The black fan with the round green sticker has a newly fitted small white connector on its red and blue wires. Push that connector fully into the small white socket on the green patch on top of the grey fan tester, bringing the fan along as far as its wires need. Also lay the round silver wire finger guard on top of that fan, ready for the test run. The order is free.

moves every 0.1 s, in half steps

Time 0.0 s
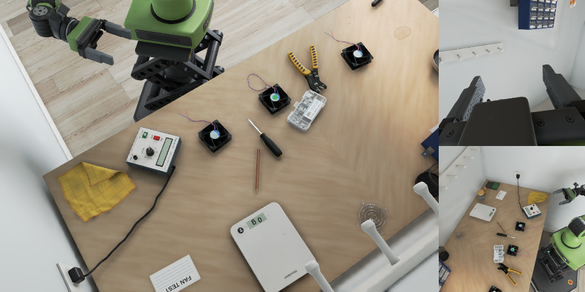C567 R428708414593507464535515593094e379678490

R502498499
hold
R503494497498500504500
R505486493496500508500
R507478489493500514500
R510470487488500517500
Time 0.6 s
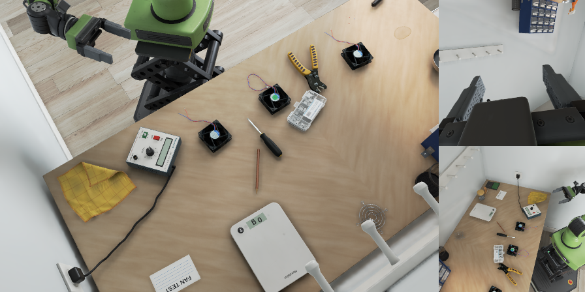C567 R429705412592512464533521592094e380675490

R513462484485500523500e520452502
R517456480485500528500e525444502
R525450477481500534500e534432497
R534446475479498538500e545424494
R545444473476494543500e555418491
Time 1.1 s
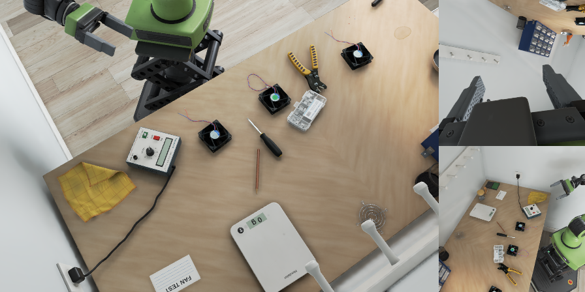C567 R434693407586532461523544587094e388659489

R554446471476492546500e564416489
R567450471473490549500e575414487
R578456472473486551500e587414485
R592464473474482556500e600418482
R603476474473478559500e610424479
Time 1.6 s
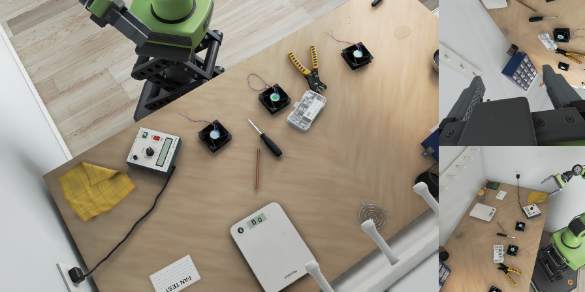C567 R454681399569560460485565574094e408636485

R616490474472474560500e620432478
R626506476470470561500e629440476
R634522480469466562500e636452476
R635538484469462560500e634468474
R631554492472458554500e626482470
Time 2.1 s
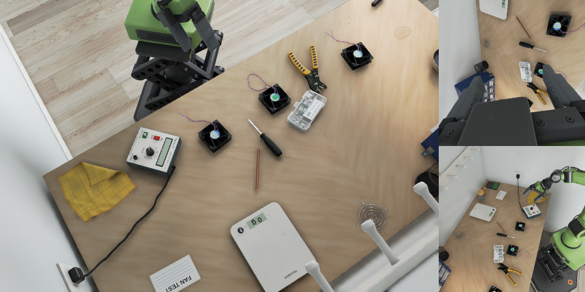C567 R487687394542581459431558544094e442622478

R624568499477456550500
R616580508479456546500
R609590516482454544500e604512468
R599598525485454538500e594520466
R585602531490454535500e587524464
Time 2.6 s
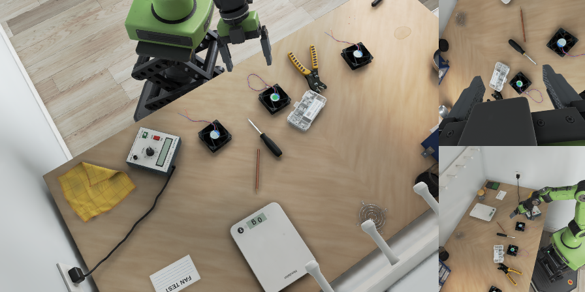C567 R513708396526587458405531506094e471624470

R576602541493454532500e581528466
R565600547496456527500e574530467
R554596549498460523500e565532469
R545588551500462518500e557534471
R537580550500466516500e548532473
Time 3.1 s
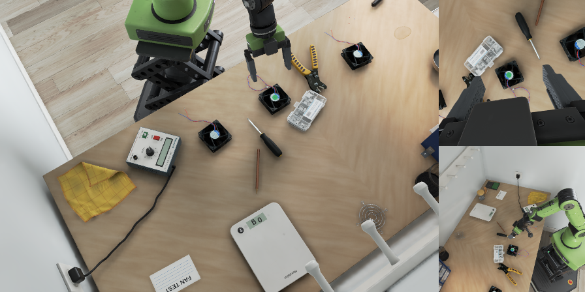C567 R531736409519592465407506465094e490632461

R530568548502470512500e540530477
R523556543503474510500e533526480
R518546537504478507500e526522484
R511534529504484505500e518518487
R508522522503488503500e512512490
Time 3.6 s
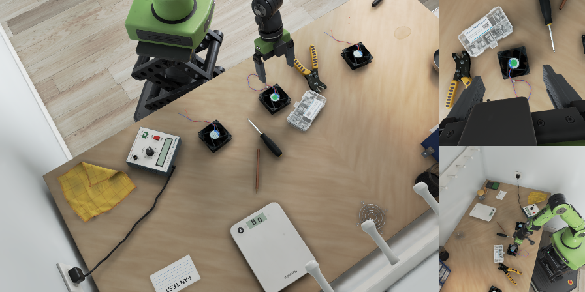C567 R537749418518594470415500448094e498638456

R503510513
hold
hold
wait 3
R497496500
R496496498
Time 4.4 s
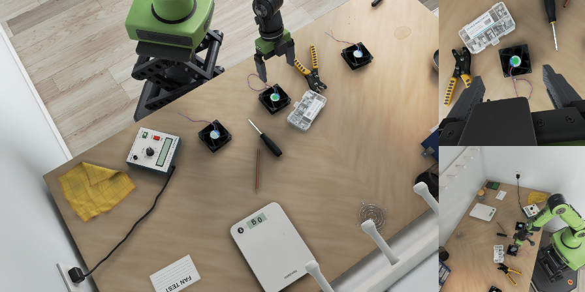C567 R537750420518594471416500446094e499639456

hold
hold
hold
R498500501
R498508501e500512500
R498526501e500528500
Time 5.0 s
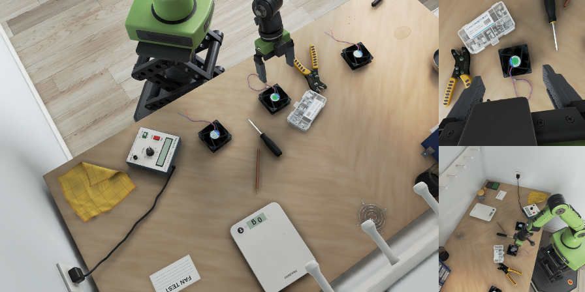C567 R537752420518594471416500446094e499640455

R497542500e502544499
R497548500e502548499
R497544500e502546499
R497536500e498542501
R500520500e495528504
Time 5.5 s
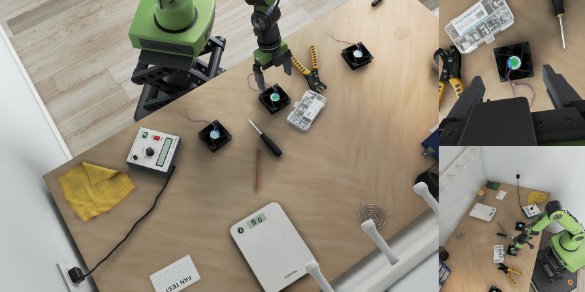C567 R537763420518594471416500446094e499651455

R500506500
hold
hold
hold
hold
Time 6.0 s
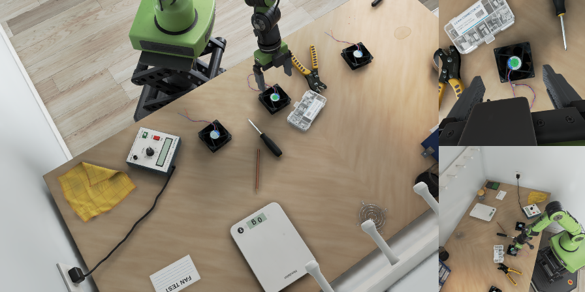C567 R537764420518594471416500446094e499653455

R502524490500498500500
R505550481
R508564475500498500500
R508560478
R504552486
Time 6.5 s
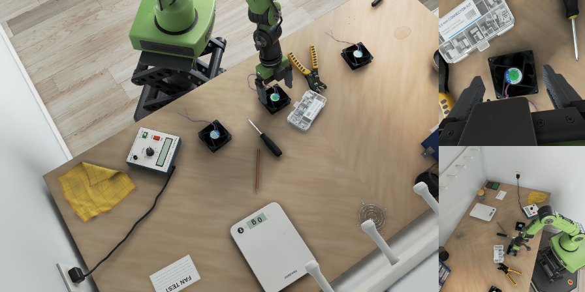C567 R539777415518594472417500445094e505661449

R501544494
R499536498
R498532501
R498520501
hold
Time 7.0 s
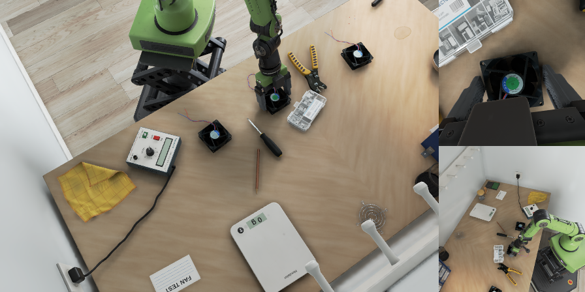C567 R539785414519594472417500445094e510669446

hold
R497496500499498498482
hold
R497498500500500500500
hold
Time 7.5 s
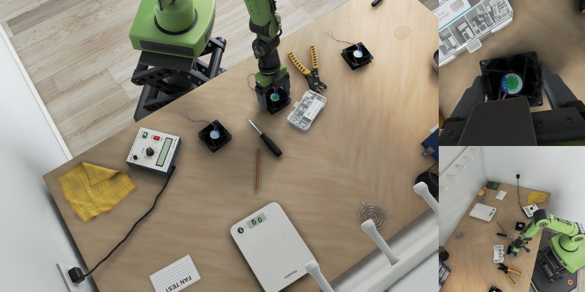C567 R539785414519594471417500444081e510669445

hold
R500498500500500500494
hold
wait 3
R497474500
R494448499
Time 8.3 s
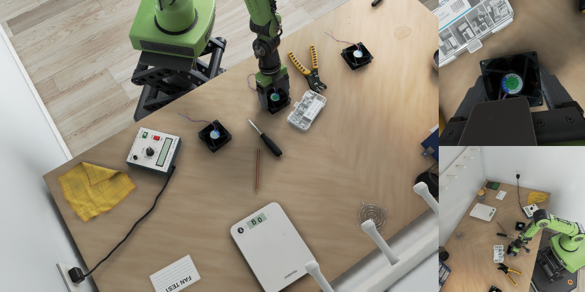C567 R539783414519594471417500444080e509667446

R484426493500504500500
R472420482500508500500
R453420469500514500500
R434426458500518500500
R415444448502522499500
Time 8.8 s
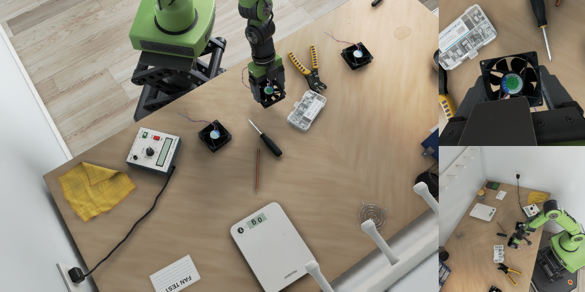C567 R530764409517594470412500452080e496653450

R400464442500524500500
R389480439500526500500
R381486438500528500500
R373490441500528500500
R370490447500528500500
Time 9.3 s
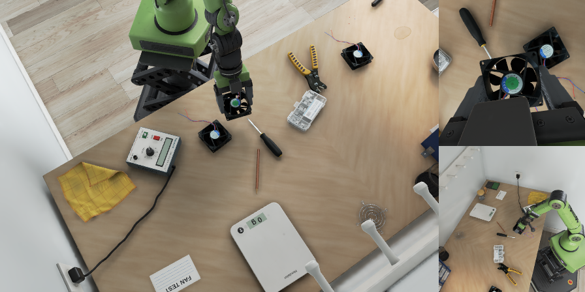C567 R501759393509594467404500473080e482649445

R369492455500528500500
R371494464500526500500
R372496471498526501500
R370496475498526501500
R370498481500526500500
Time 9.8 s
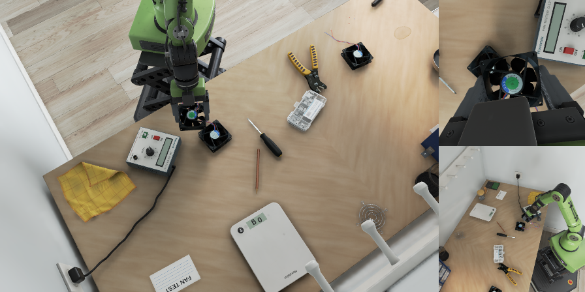C567 R468758384501594465400500497080e469648440

R367498483500526500500
R369500484500528500500
R375502484500526500500
R378506482500522500500
R381508479498518501500
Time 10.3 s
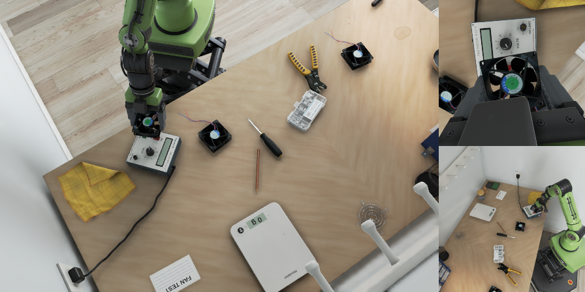C567 R435759380494594466402501520080e456651433

R387512474498516501500
R396516472500514500500
R410522473500514500500
R424526477498512501500
R448536481498508501500
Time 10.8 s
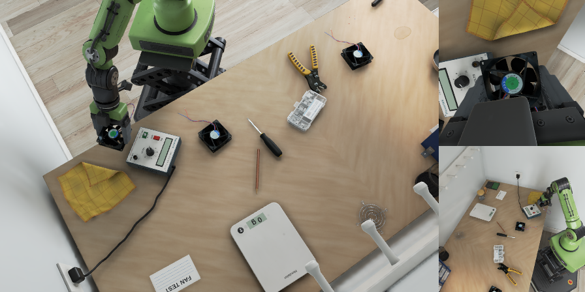C567 R409765373489594468405500532080e443661424

R469542484500504500500
R487530490500502500500
hold
hold
hold
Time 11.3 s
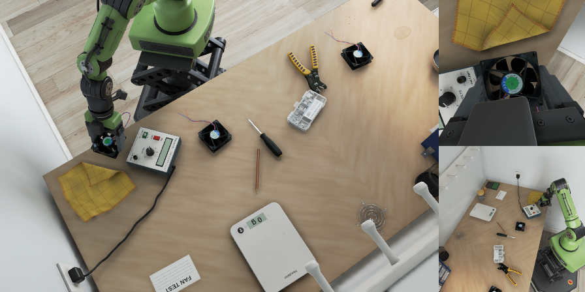C567 R405771371489594468406500534080e440667420

hold
hold
hold
hold
R503496503
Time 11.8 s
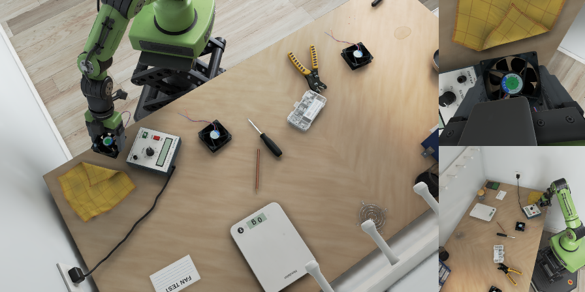C567 R405771371489594468406500534080e440666420

R504496505
hold
R501498502
hold
hold
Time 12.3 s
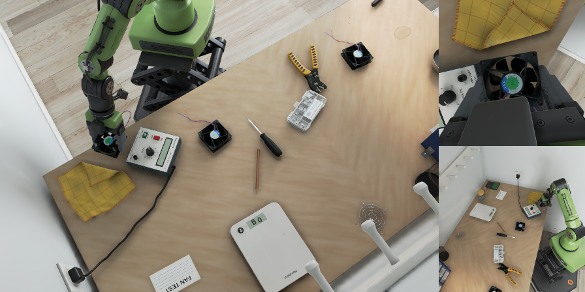C567 R405771371489594468406500534080e440666420

hold
hold
hold
hold
hold
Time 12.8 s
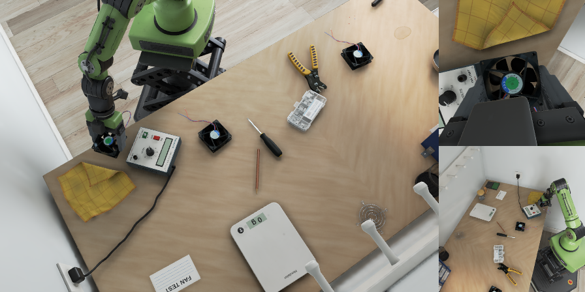C567 R405771371489594468406500534080e440666420

R497516503
R493534501
R493540501
R496536501
R500532503
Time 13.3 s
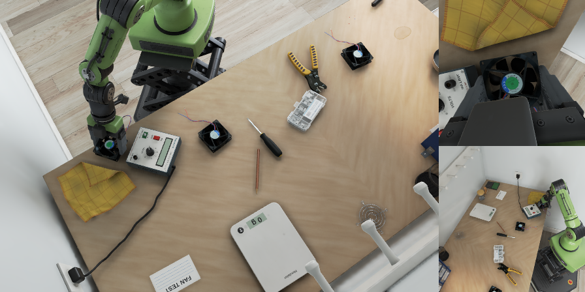C567 R404778371489594468406500534080e438672416

R500528503
R500522500
R500520497
R501512494
R500504490
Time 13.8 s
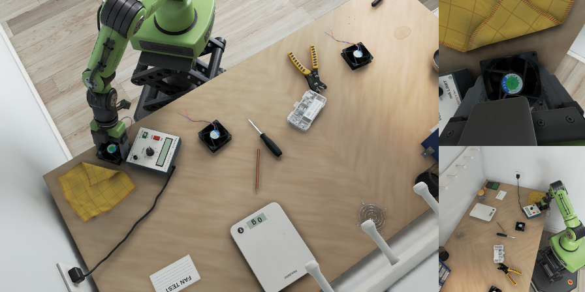C567 R404785370488594468406500534080e437677414

R503500487
R503502487
hold
R502500499
hold
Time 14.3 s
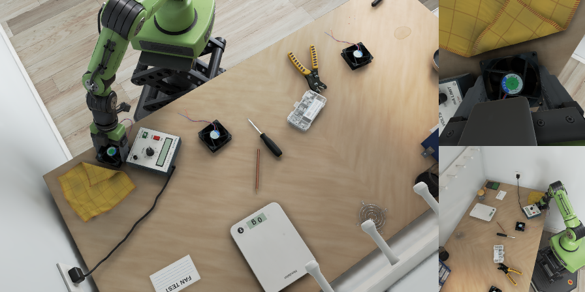C567 R404785368488594468406500534080e437678413

hold
hold
R500498500
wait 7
R501498502500500500510
R501498502500500500507
hold
hold
